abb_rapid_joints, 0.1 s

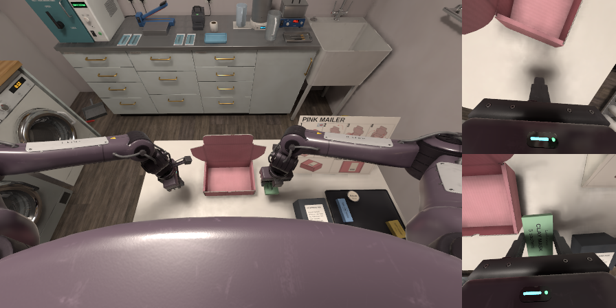R joints 65 46 -98 109 -70 -25 146, 362 -166 121, 0 0 -100, 7 -100 0, 55. L joints 74 58 -112 111 -52 -15 64, 364 215 112, 0 -14 -99, -96 -29 4, 0. Torso joints 891. Base. Head 0 60. Camera 123 0 785, 50 0 -87, 0 -100 0
T_ROB_R: MoveAbsJ [65.4,45.7,-98.3,109.3,-70.3,-24.7,146.5], vmax, fine, tool0;
T_ROB_R: g_MoveTo 55.2;
T_ROB_L: MoveAbsJ [74.3,58.0,-112.3,110.9,-52.3,-15.0,63.8], vmax, fine, tool0;
T_ROB_L: g_MoveTo 0.0;
Set_torso [890.6];
Set_base [0.0,0.0,0.0];
Set_head [0.1,60.0];

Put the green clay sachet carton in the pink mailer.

T_ROB_R: MoveAbsJ [66.2,35.5,-98.0,103.8,-72.8,-24.0,152.4], vmax, fine, tool0;
T_ROB_R: g_MoveTo 53.1;
Set_base [-0.1,-0.1,0.0];
